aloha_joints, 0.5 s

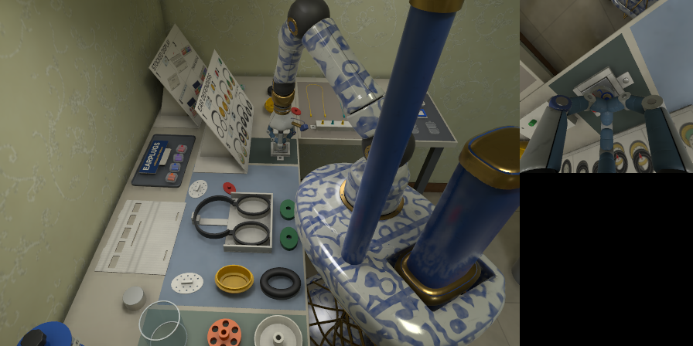R joints -15 48 -18 107 28 28 -109, 507 9 37, 2 0 -100, 3 100 0, 0, tips 0 -6 130, 6 4 130, -5 4 131. Torso joints 594. Base. Camera -355 527 843, 65 -33 -69, -45 -89 0
[-0.265, 0.835, -0.306, 1.871, 0.482, 0.495, -1.908, 0.00, 0.000, -0.006, 0.130, 0.006, 0.004, 0.130, -0.005, 0.004, 0.131, 0.594, 0.000, 0.000, 0.000]

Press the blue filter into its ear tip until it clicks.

[-0.272, 0.810, -0.314, 1.884, 0.466, 0.511, -1.897, 0.00, 0.000, 0.002, 0.127, -0.005, -0.003, 0.123, 0.007, -0.004, 0.123, 0.592, 0.000, 0.000, 0.000]
